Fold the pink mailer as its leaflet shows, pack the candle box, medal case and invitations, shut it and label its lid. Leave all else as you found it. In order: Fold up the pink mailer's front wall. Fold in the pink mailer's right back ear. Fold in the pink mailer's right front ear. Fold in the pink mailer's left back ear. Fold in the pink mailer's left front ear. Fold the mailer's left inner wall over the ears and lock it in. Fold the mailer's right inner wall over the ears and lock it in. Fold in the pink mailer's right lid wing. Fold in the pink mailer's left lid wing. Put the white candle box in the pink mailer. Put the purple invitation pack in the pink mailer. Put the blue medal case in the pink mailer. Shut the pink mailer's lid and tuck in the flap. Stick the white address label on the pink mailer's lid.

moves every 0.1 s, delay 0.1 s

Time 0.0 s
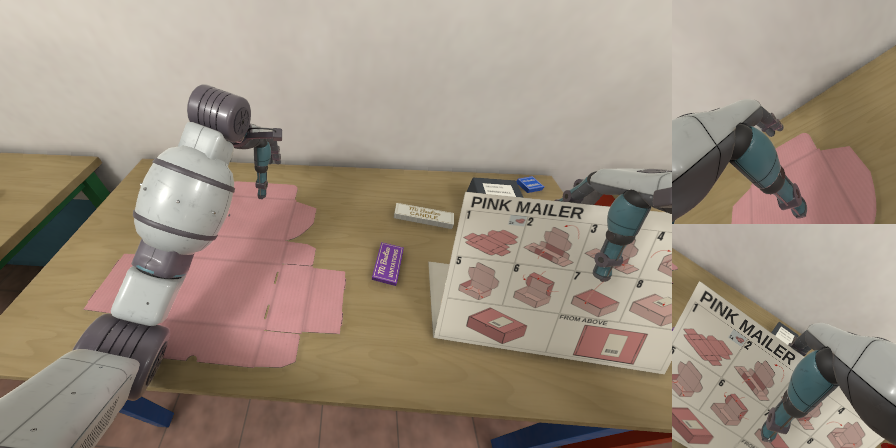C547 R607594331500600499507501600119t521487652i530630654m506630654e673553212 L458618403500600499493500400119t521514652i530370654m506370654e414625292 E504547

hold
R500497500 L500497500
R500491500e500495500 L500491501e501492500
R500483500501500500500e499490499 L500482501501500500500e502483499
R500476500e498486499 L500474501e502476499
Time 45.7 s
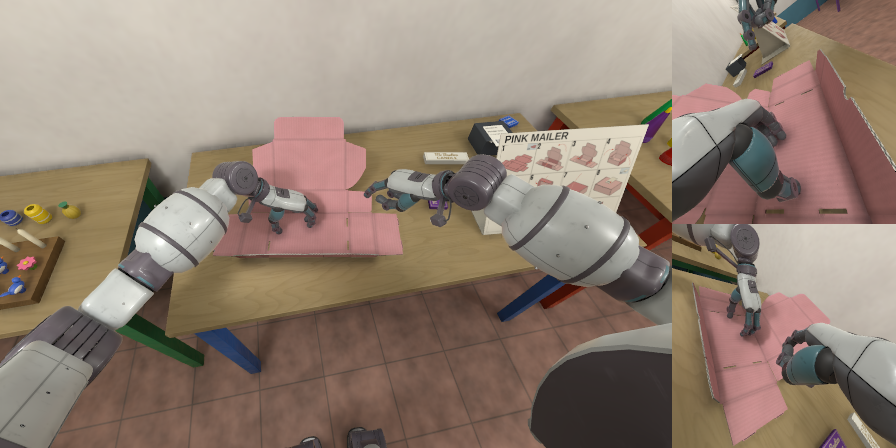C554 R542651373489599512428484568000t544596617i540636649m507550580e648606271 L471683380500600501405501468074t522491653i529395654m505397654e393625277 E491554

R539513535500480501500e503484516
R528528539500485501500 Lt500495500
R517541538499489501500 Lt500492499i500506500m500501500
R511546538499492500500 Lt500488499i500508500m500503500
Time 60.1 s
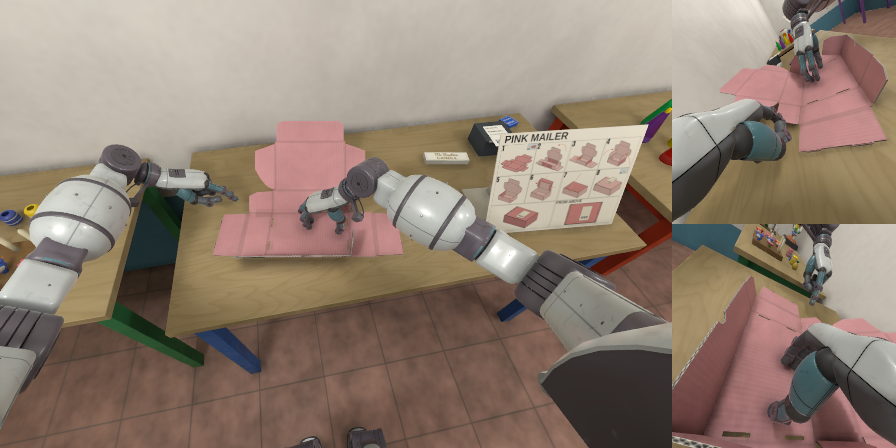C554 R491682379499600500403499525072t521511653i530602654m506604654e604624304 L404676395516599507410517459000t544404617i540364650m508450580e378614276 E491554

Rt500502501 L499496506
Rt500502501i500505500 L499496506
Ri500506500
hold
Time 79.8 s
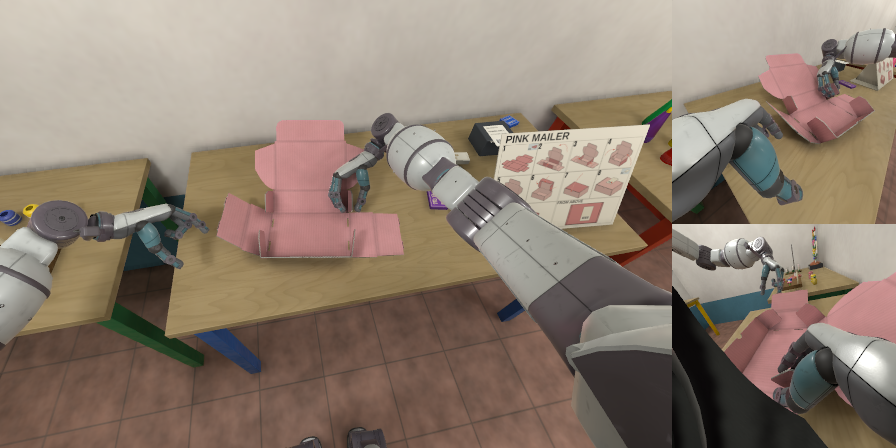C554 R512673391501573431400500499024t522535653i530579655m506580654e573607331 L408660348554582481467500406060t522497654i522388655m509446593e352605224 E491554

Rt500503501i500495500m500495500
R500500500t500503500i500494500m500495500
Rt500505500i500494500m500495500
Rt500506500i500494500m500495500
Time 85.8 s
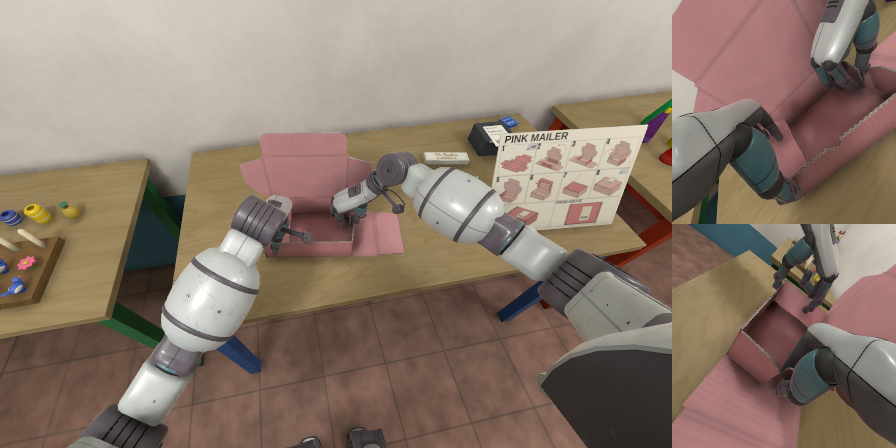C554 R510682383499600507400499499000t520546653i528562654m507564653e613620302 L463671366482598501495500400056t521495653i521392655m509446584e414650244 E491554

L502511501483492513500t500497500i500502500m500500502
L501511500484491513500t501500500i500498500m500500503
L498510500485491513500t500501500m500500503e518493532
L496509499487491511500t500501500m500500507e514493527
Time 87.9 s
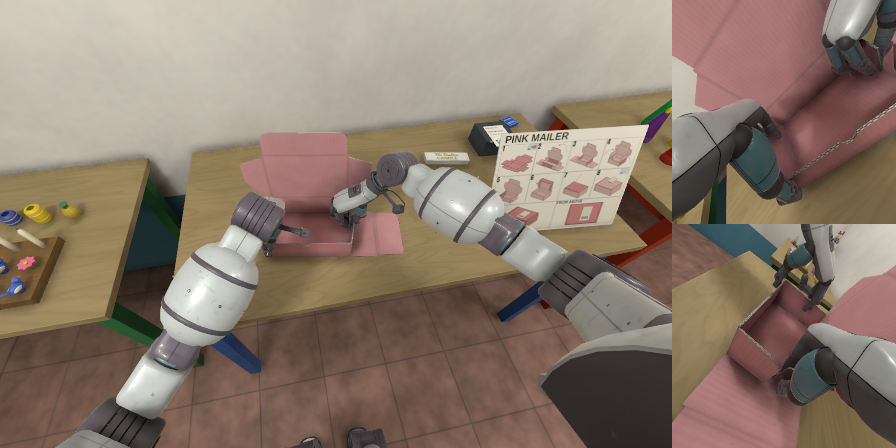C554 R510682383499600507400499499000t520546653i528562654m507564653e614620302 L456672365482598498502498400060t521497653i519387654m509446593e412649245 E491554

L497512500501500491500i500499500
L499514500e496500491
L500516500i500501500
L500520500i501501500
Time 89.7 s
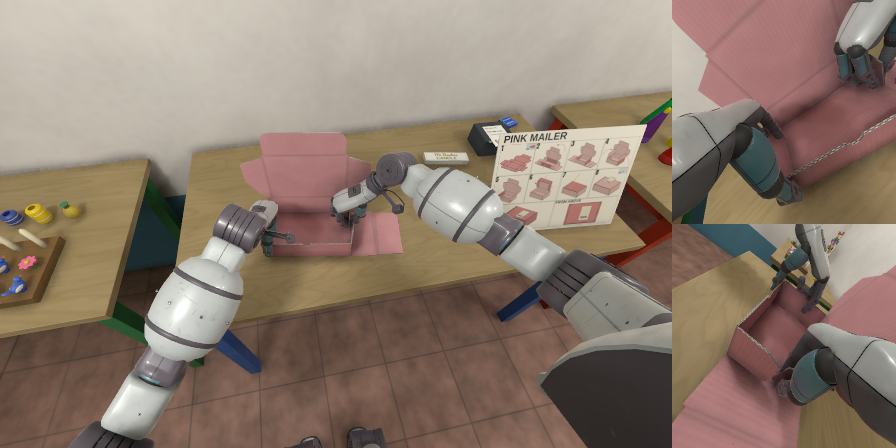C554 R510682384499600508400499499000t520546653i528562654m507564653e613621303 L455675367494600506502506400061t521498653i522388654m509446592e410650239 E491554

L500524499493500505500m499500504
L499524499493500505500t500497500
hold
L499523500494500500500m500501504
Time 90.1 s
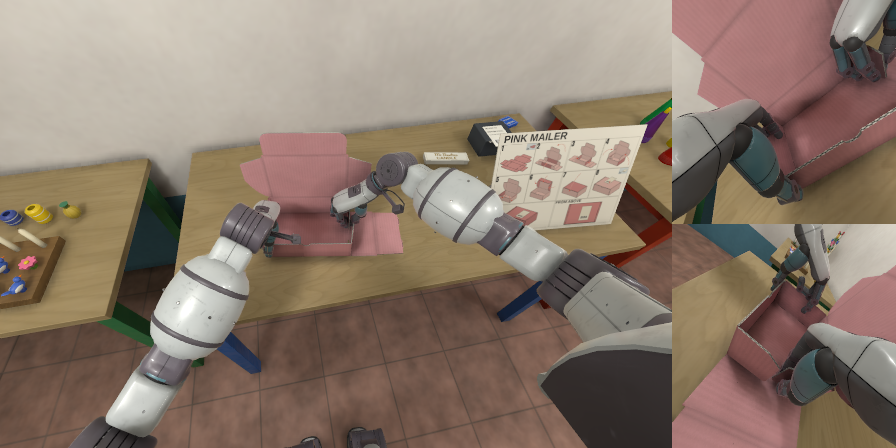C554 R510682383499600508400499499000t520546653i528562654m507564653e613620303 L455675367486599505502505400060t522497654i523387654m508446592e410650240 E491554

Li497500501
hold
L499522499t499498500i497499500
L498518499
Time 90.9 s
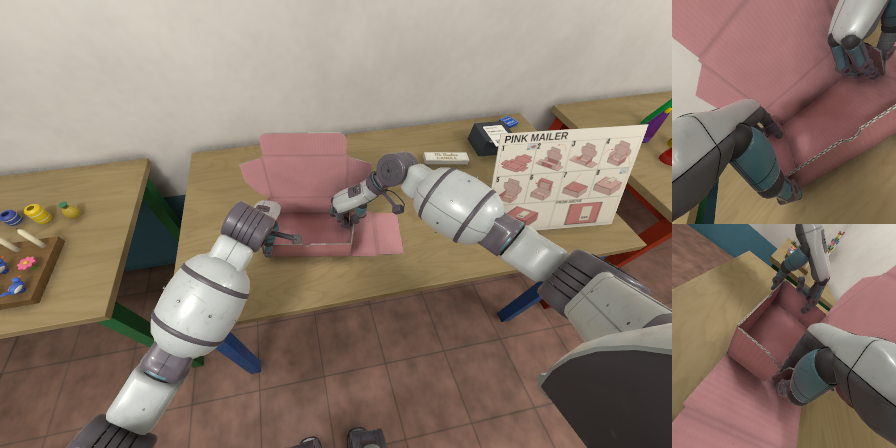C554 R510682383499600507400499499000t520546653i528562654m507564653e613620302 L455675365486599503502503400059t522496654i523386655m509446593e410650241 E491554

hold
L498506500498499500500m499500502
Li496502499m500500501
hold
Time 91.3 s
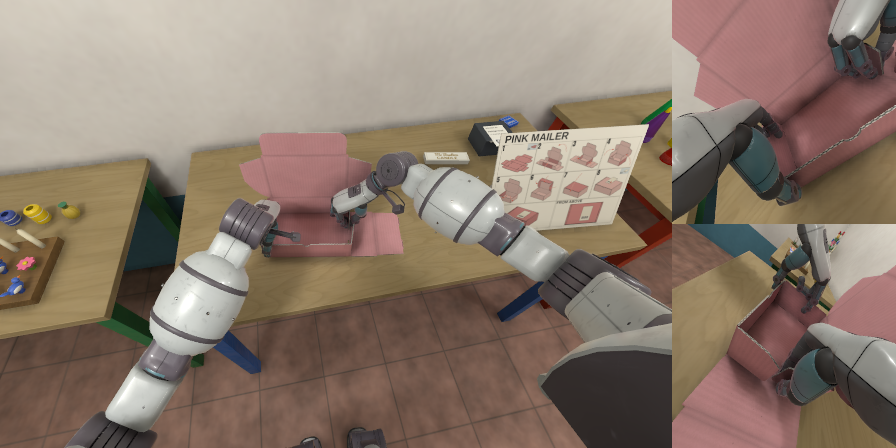C554 R510682382499600507400499499000t520546653i528562654m507564653e613620302 L455674365486599501501501400059t521496653i522385655m508447594e410649241 E491554

Lt500500501i496503500m500499501
L497504500t500501501i496503500
L496502500m500499500
L496502500i496503500
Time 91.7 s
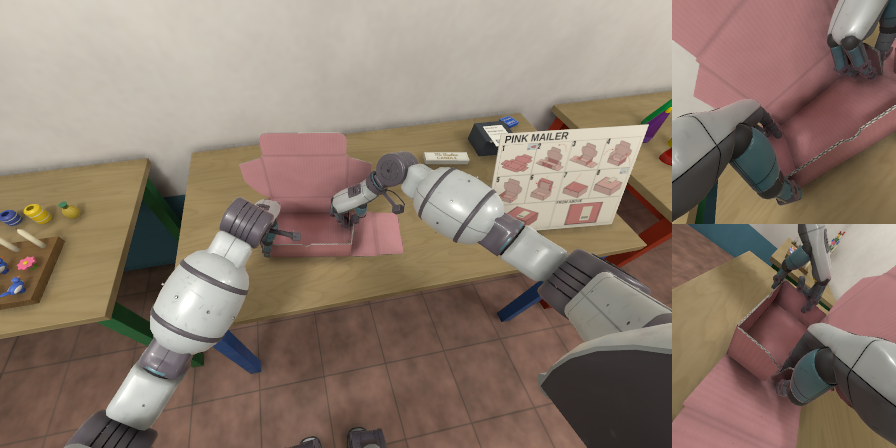C554 R510682383499600507400499499000t520546653i528562654m507564653e613620302 L455674365486599500501500400060t521497653i521386654m508446595e410649242 E491554

Lm501499499
Lt501500500m501499499
hold
Lm500500499
L497503501500498499500
L497504501500498497500
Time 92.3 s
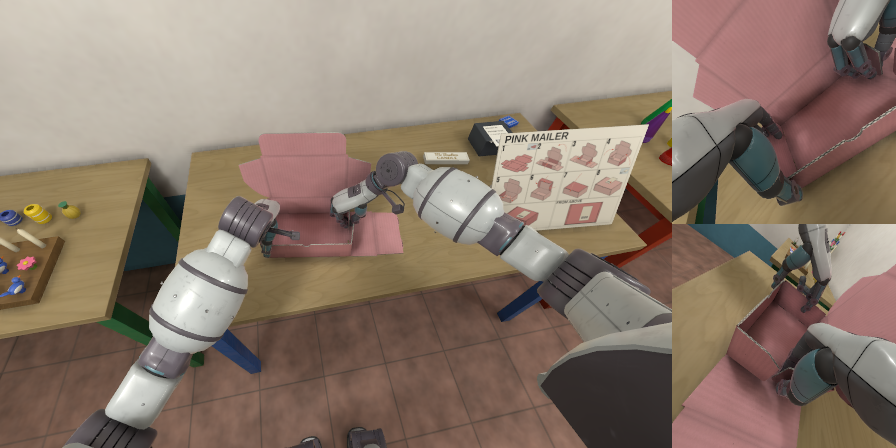C554 R510682383499600507400499499000t520546653i528562654m507564653e613620302 L455674365486599500501500400061t521497653i521387655m509445593e410649242 E491554

L497508500
L497512500t500499500i497501499
L497516500
L496519500
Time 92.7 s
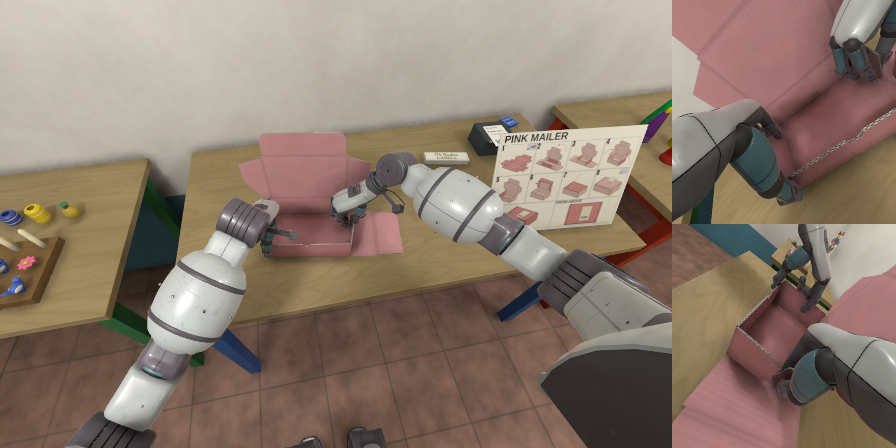C554 R510682383499600507400499499000t520546653i528562654m507564653e613620302 L455675366489599501501501400061t521498653i520388655m509445593e410649241 E491554

Lt500498500i498500500
L496518500
L496517500i498499500m500501501
Lt500498500
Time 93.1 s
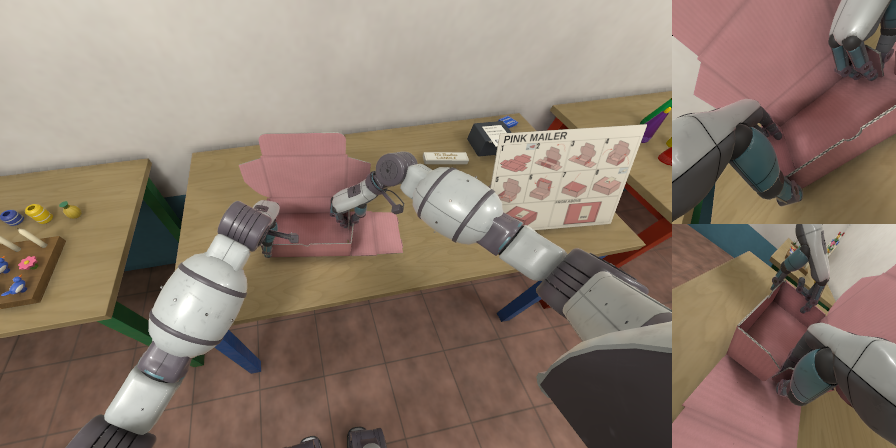C554 R510682383499600507400499499000t520546653i528562654m507564653e613621303 L455676366488599503501503400060t521498653i520389655m509445592e410650240 E491554

Li499498500
hold
Lt500498500i499497499m499501501
L501509499496497500500
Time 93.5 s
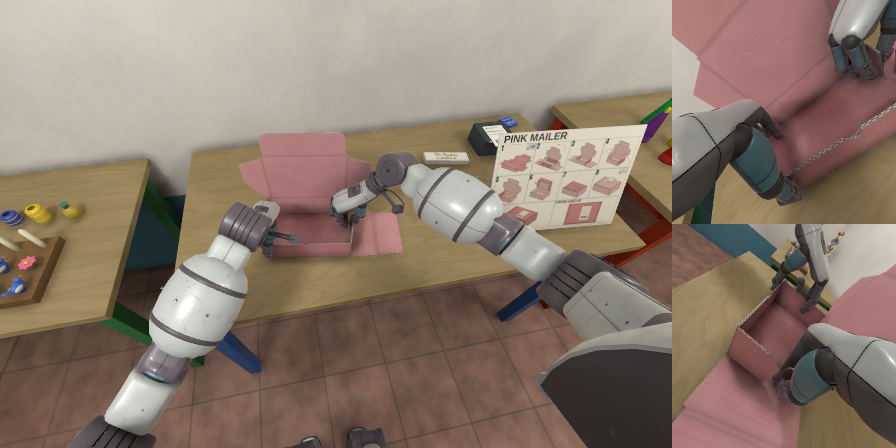C554 R510682383499600507400499499000t520546653i528562654m507564653e613621303 L455676366488599503501503400060t521497653i521389655m509445592e410650240 E491554

L507499497496494502500
L508484494496499498500m500502501
L505468493498508491500t500501500
L500462496499516489500i501501501m501500500e471487504
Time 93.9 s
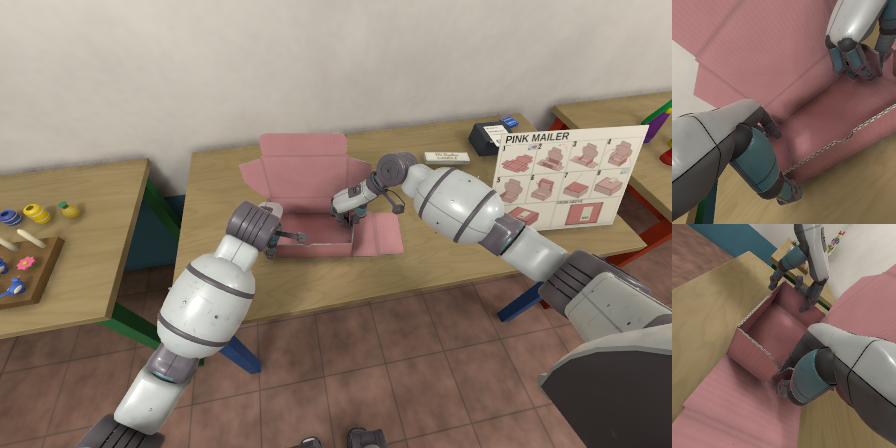C554 R510682382499600507400499499000t520546653i528562654m507564653e614620302 L457673363487599500504500400059t521496653i520386654m508446594e413650240 E491554

L499468500498520490500m500499499
L502479506498522494500m500499499
L507490510499523497500i501501500
L510498511499524499500
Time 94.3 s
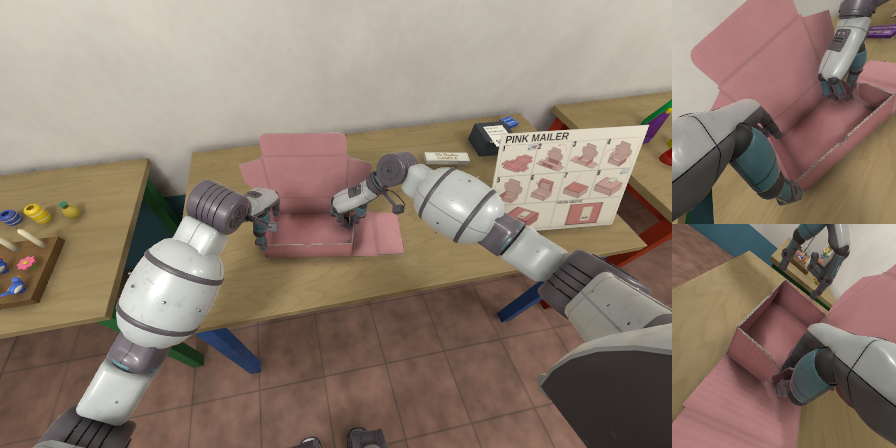C554 R510682383499600507400499499000t520546653i528562654m507564653e614620302 L458659363499600501478500402060t521496653i521387655m508446593e402645244 E491554

L510500511499524499500
L509500511499524499500
L509500512499524499500
L510499512499524498500
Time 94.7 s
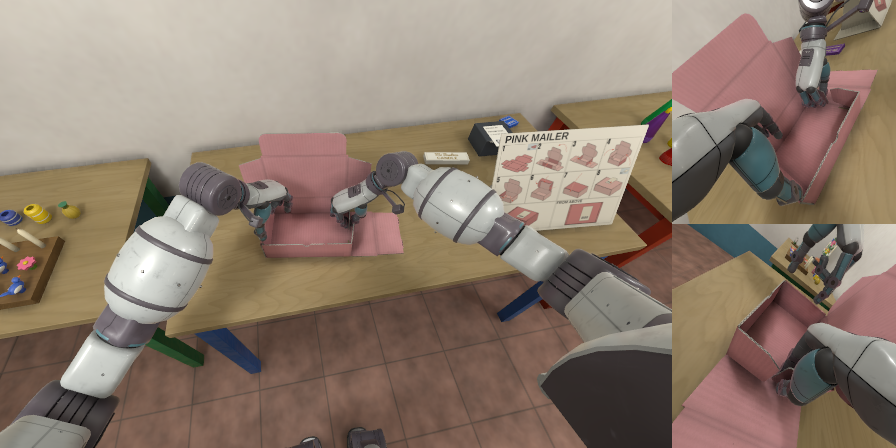C554 R510682383499600507400499499000t520546653i528562654m507564653e614620302 L462658367499600500446499416059t521497653i521388655m508446593e395638253 E491554

L510499512499523498500
L509500512500523499500
L510500512500524499500
L510500512499523499500
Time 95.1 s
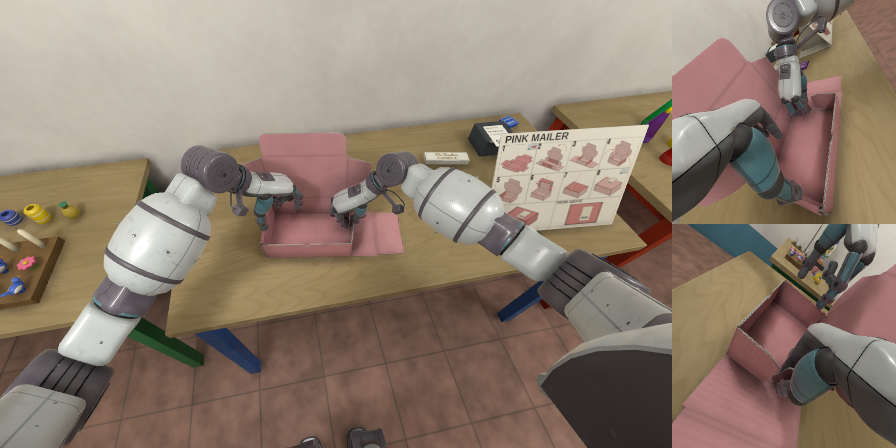C554 R510682383499600507400499499000t520546653i528562654m507564653e614620302 L466656371500600500421500439059t521497653i521388655m508446593e392632264 E491554

L510499512499523500500
L507500509499516500500
L503501504499507500500
hold
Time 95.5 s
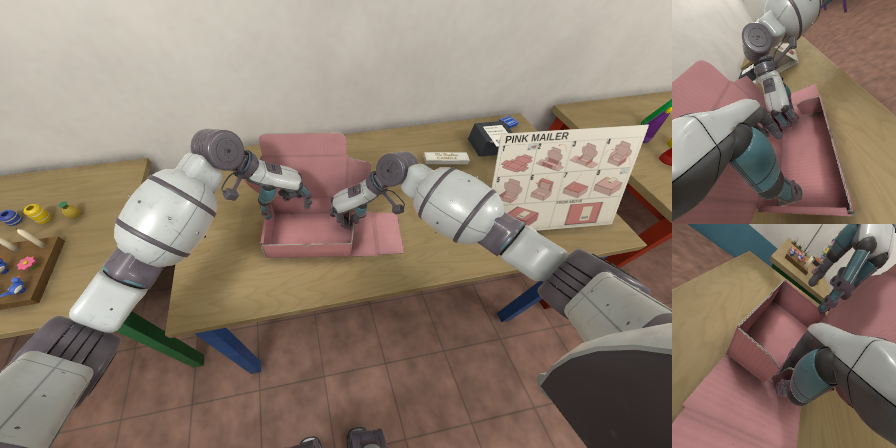C554 R510682382499600507400499499000t520546653i528562654m507564653e614620302 L470655375500600500406500466059t521497653i521388655m508446593e394627275 E491554

hold
hold
hold
L500503503
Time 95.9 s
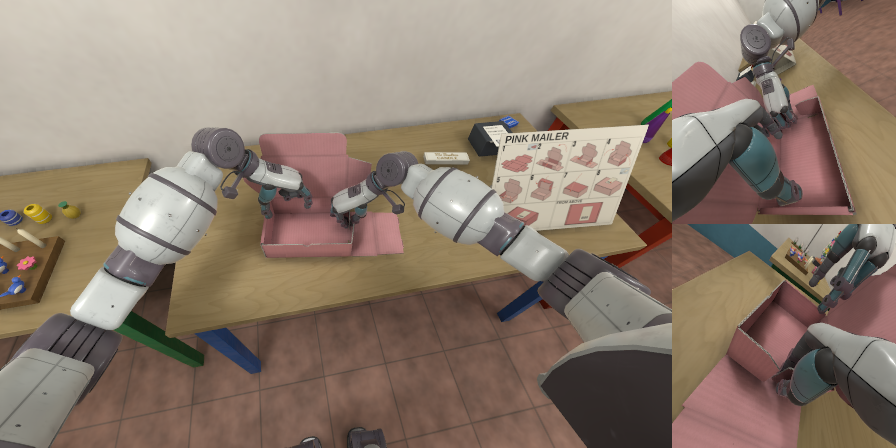C554 R510682383499600507400499499000t520546653i528562654m507564653e614620302 L470655375500600500406500467059t521497653i521388655m508446593e394627275 E491554

L500504503
L500504503
hold
L500503502
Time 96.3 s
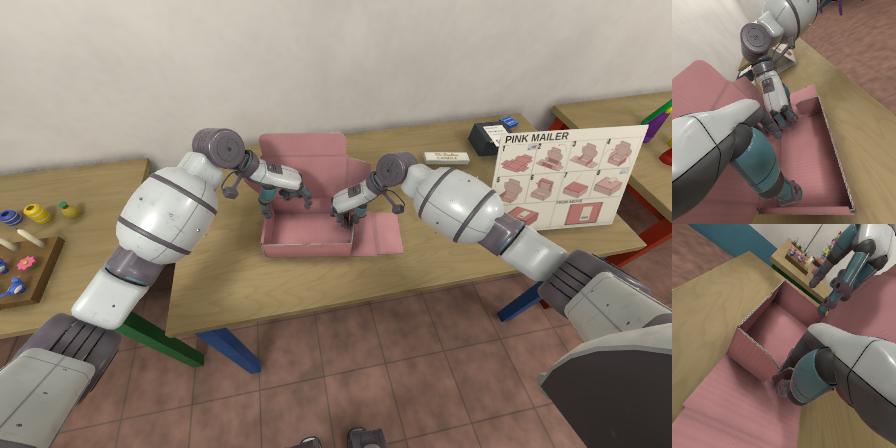C554 R510682383499600507400499499000t520546653i528562654m507564653e614620302 L470656376500600500406500467059t521497653i521388655m508446593e394627275 E491554

hold
hold
Lt500501500i501498500m500500502
Lt500506501i503493501m499498518
Lt500511500i505488500m498476546
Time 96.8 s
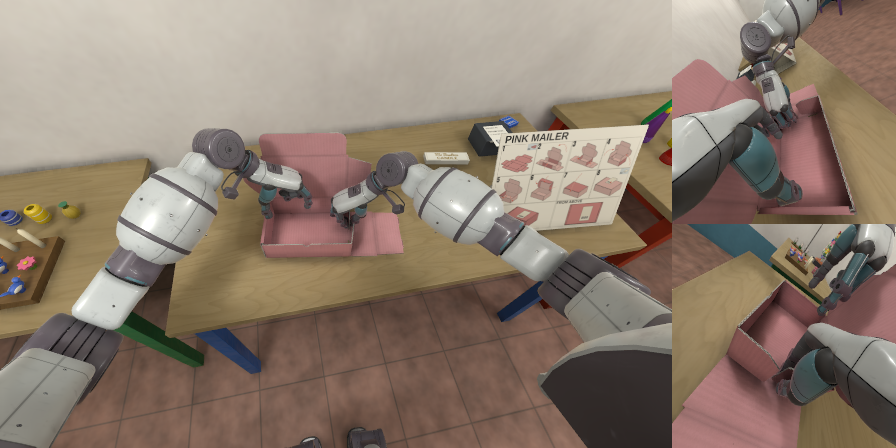C554 R510682383499600507400499499000t520546653i528562654m507564653e614620302 L470656376500600500406500467060t521497653i522387655m508446593e394627275 E491554

Lt500514499i507488499m498448556
Lt500511498i506491498m499437539
Lm499454514
Lm500474501
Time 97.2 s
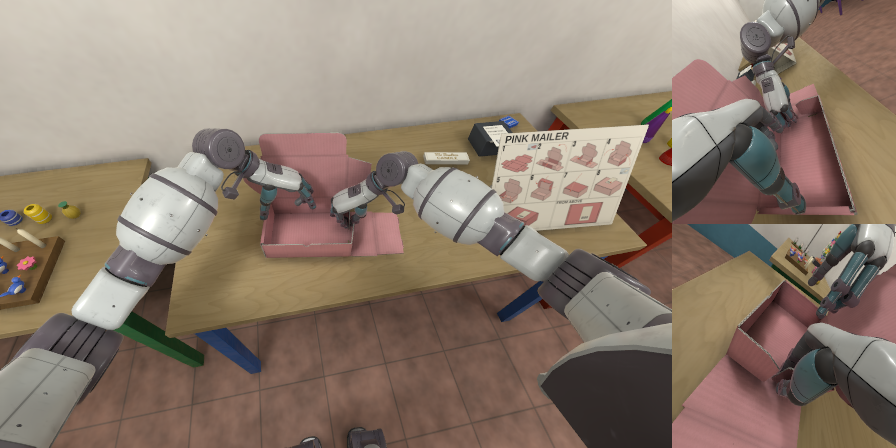C554 R510682383499600507400499499000t520546653i528562654m507564653e614620302 L470656376500600500406500467105t521512652i529373654m506399653e394627275 E491554

Li500499500m500486500
hold
Lm500496500
hold
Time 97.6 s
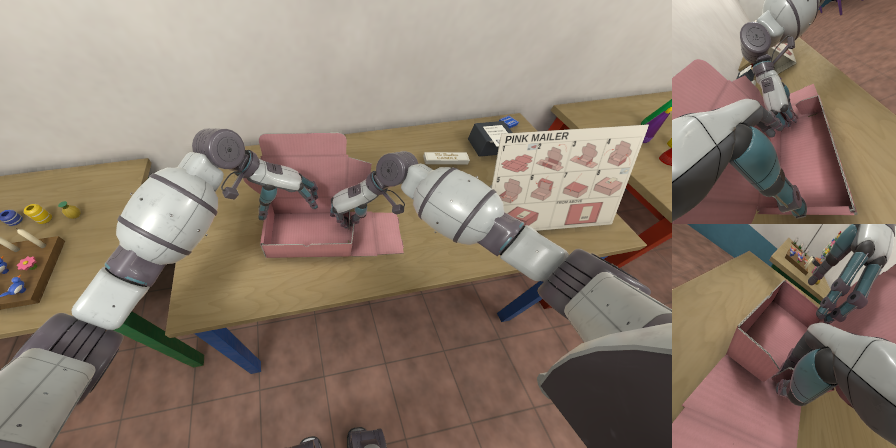C554 R510682383499600507400499499000t520546653i528562654m507564653e614620302 L470656376500600500406500467119t521514652i530370653m506371655e394627275 E491554

R502516499t503524491i501485493m500495497 L500502502t500493501i500506501m500501499
R502513499t501507498i500496498m500498499 L501504503500501500500t500489502i500509501m500505500
R502510498t500499500i499500500m500501500 L501506503t500488501i500511501m500509500
R501506498i499501500 L502507503500501500500t500489500i500510500m500510500
R501503499t500499500m500501500 L502506503500502500500t500489500i500510500m500511500
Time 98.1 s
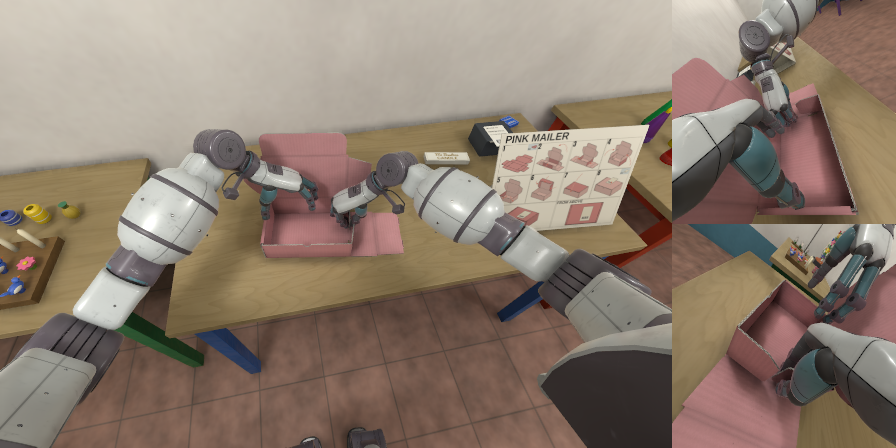C554 R510682382499600507400499499000t520545653i528563654m507565653e614620301 L470657376500600500405500468106t521503653i530380655m506375654e395627275 E491554

Ri500502500m500501500 L502506503t500489500i500510500m500511500
R501503499t501498500i500504500m500503500 L502507502500501500500t500494500i500505500m500511500
Rt501494500i500513501m500508501 L502510501500502500500t500495500i500505500m500510500
R500498499501500500500t501490500i501518501m500512501 L502514501i500504500m500505500
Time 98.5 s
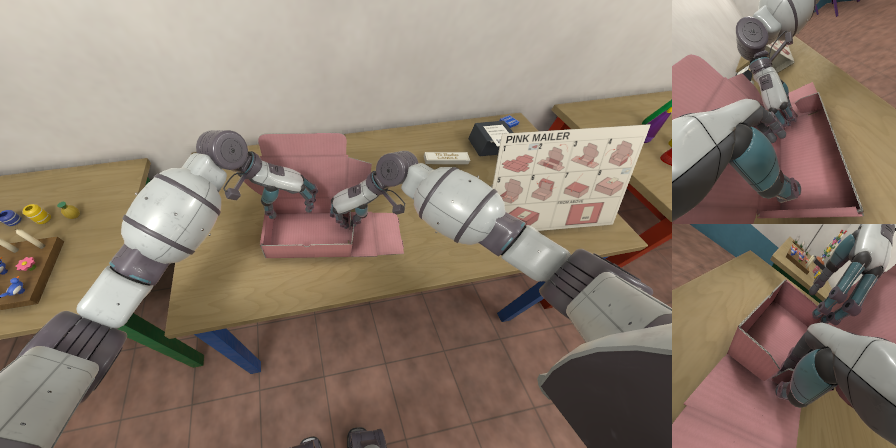C554 R511681381500600507400500499003t520543653i528565654m507567653e614620301 L471659377500600500405500470080t521491653i530392655m506389654e396627275 E491554

R499481499505499500500t501490500i502521499m499513501 L501519501499501500500i500502500m500501500
R499464498508499500500t501494500i502511499m499509500e516487500 L500525501499501500500t501488500i500507500m500503500
R500454496507499500500t500499500i501502500m499505500 L499528500t500499500i500501500m500501500
R506455493502500501500i500497501 L499531499t500493500i500506500m500504500
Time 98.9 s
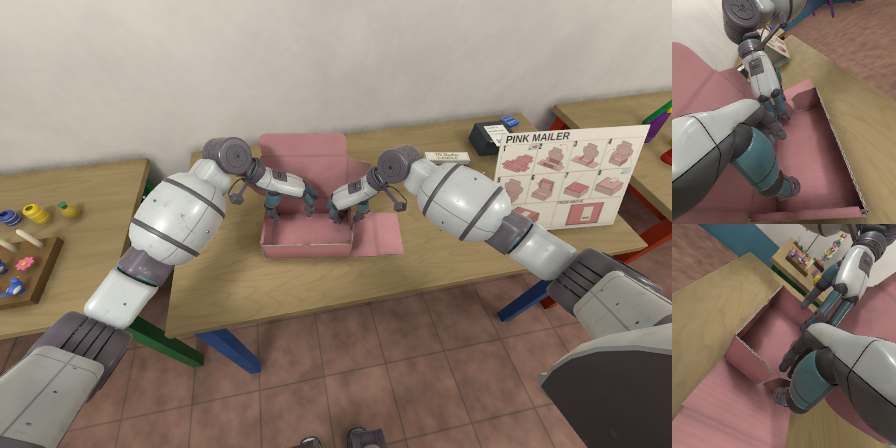C554 R510673382500599514400500498031t521532653i530586653m506581654e618617301 L471666377500600500404500472071t522486653i530396655m506394654e397628275 E491554

R524465491496502504500 L498531498t499506500i500498500m499500500
R544476489491504508500 L498529499m500499500
R557485488488505510500 L500526499t500505500m500499500
R556490489488505510500 L502524499
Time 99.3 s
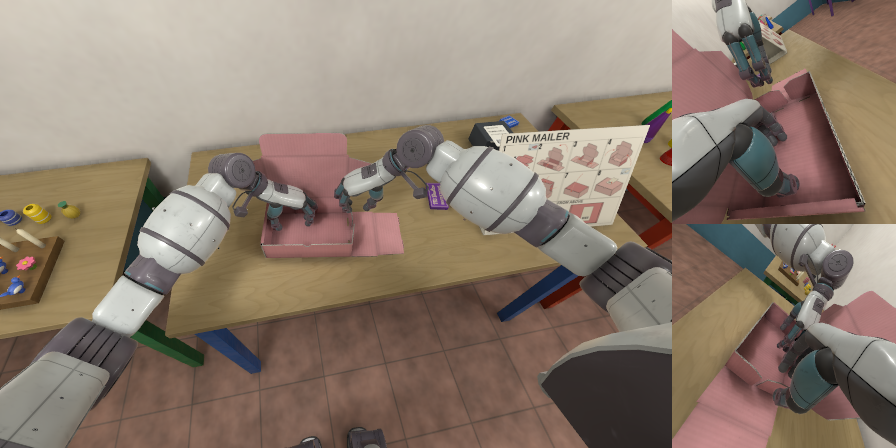C554 R520657378495599512400495501030t521533653i530583654m506583654e629610298 L471678378500600500404500472069t521486653i530397655m505396654e400631273 E491554

R535496494492503506500 L501522499i500499500
R512500498 L499520499
L498521499
Li500497500
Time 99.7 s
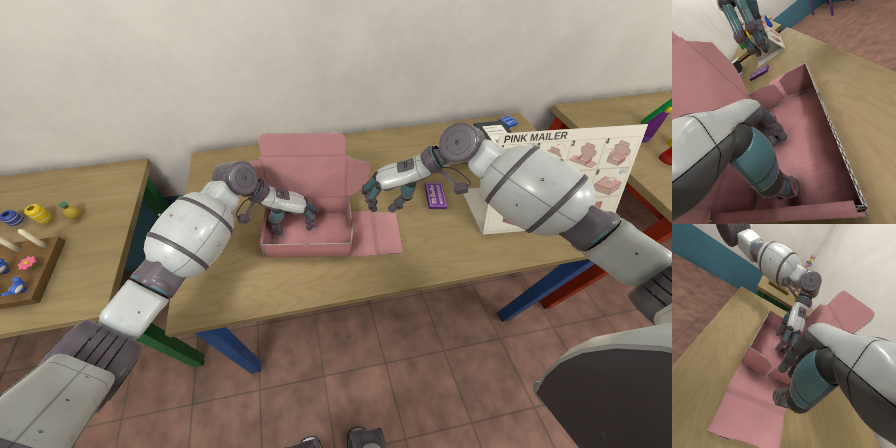C554 R534654376486599502401486506030t521533653i530583654m506583654e638606292 L471683379501600501404501472071t521488653i530398654m506397654e400632274 E491554

Lm500499500
Lm500499501
Li500496501
Lm500498501
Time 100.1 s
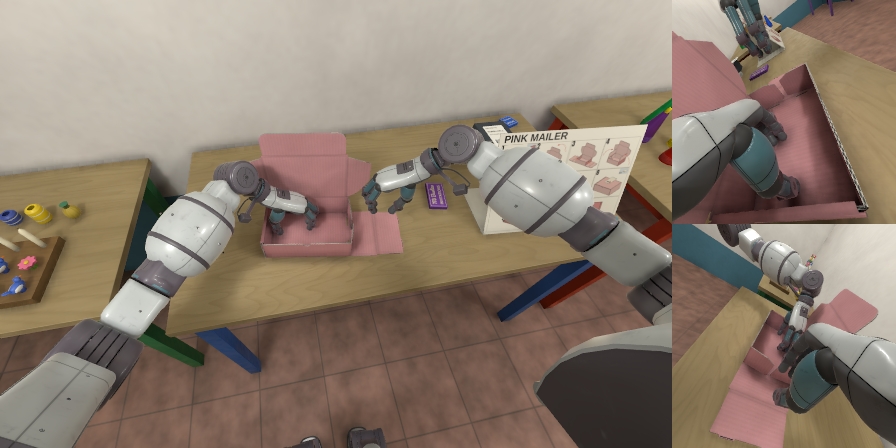C554 R534655375487599501401487506030t521533653i530583654m506583654e638606291 L471683379501600500404501472071t521489653i530398654m506397654e401632274 E491554

R499499505 Li499495501
R499499506
R499500506 Li499494500m500498501
Lm500497501
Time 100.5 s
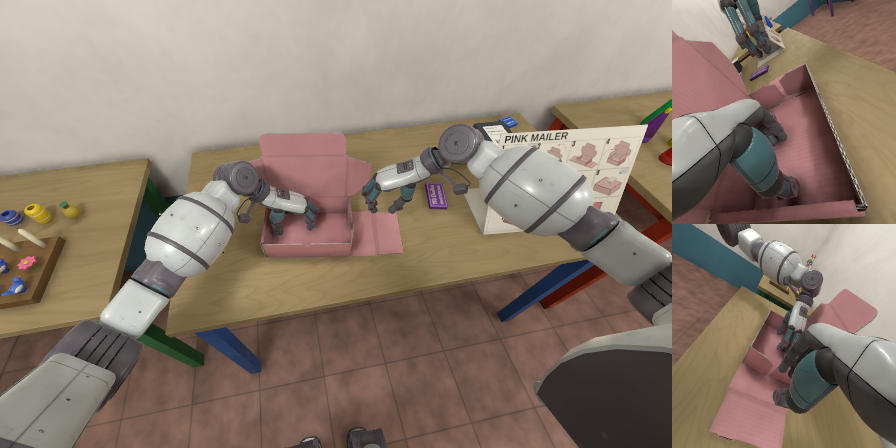C554 R534654376487599501401487506030t521533653i530583654m506583654e638606292 L471683379501600500404501472071t521488653i530398654m506397654e401632274 E491554

hold
Li499493500
Li499493501
Rt500496501i500506502m500497498
Rt500483502i498520503m501483485
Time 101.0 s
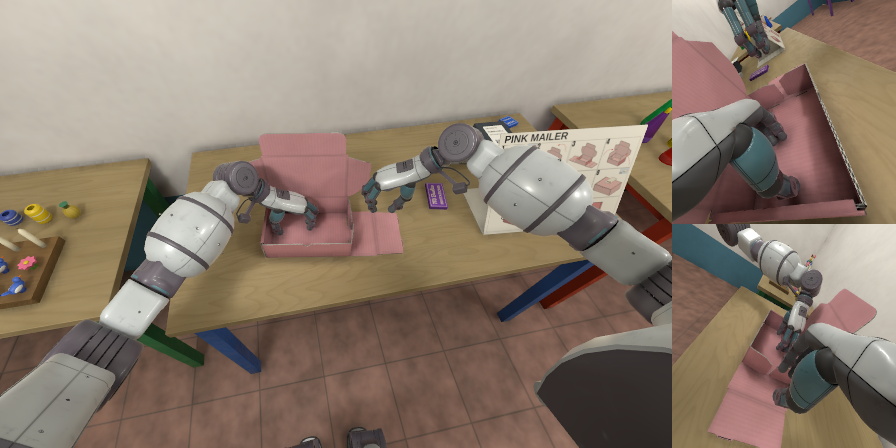C554 R534654376487599501401487506030t521533653i530583655m506583654e638606292 L471683379501600500404501472071t521488653i530397655m506396654e401632274 E491554

Rt500470502i494535501m502472463 L498521499i499492500m500497501
Rt500461498i493536497m502479455
Rt501470497i495525495m502491463
Rt500482496m501497480 Lt501502500
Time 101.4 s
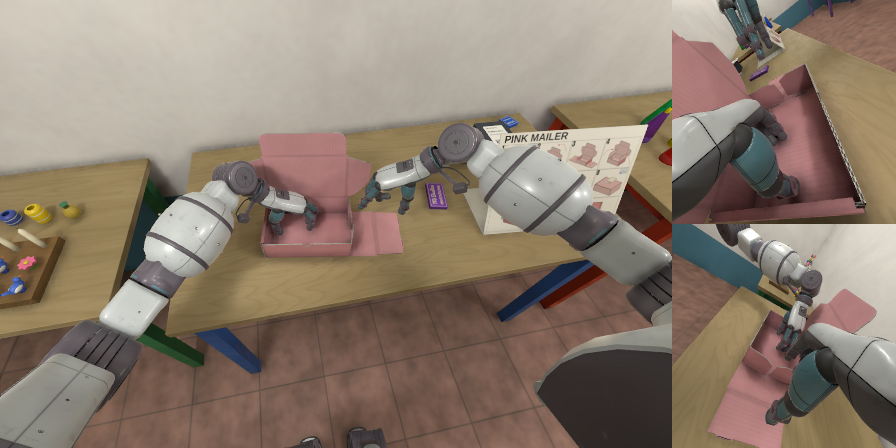C554 R534654376487599501401487506071t521498654i523622655m508555611e638606292 L471683379501600500404501472071t521487653i530397655m506395654e401632274 E491554

Ri499504498m501497491
Rm500500493
R501502503t500504501i499499500 Li499492500
R505507505499500501500t500507502i499498501
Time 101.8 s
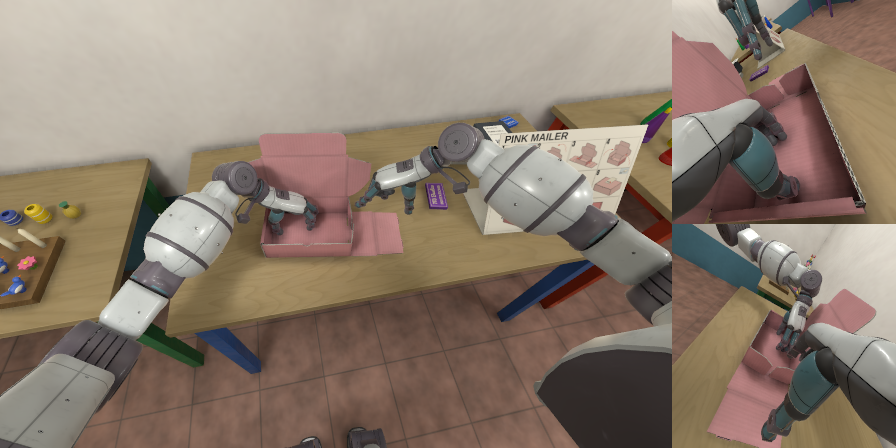C554 R534654376487599501401487506082t521487652i522625654m509554595e638606292 L471683379501600500404501472071t521487653i530397655m506395654e401632274 E491554

R510514506500500503500t501510501i500496500 Lt500502501i499491500m500498501
R512518507500500503500t501511501i500493500 Lt500503501
R513518507500500503500t500511500i500491500
R512517508500500503500t500511500i500491500
